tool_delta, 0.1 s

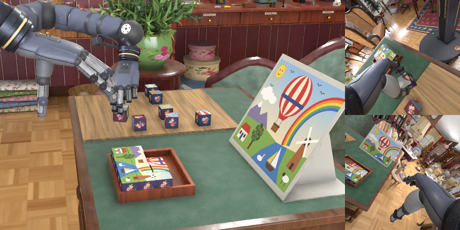R -159 265 773, 20 98 5, 95 -21 24, 96, tips 15 -12 123, 21 106 124, 4 106 125, -13 107 122, -28 104 102. L -145 474 1337, 0 99 12, 12 -11 99, 36, tips 15 -20 124, 24 -71 125, 6 -70 126, -10 -41 57, -22 -41 52. Camera 578, 1 35 94, 100 -2 0

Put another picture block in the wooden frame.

R500500500 L478472496497504464485t501489498i499504499m500507498r500500500l500500500
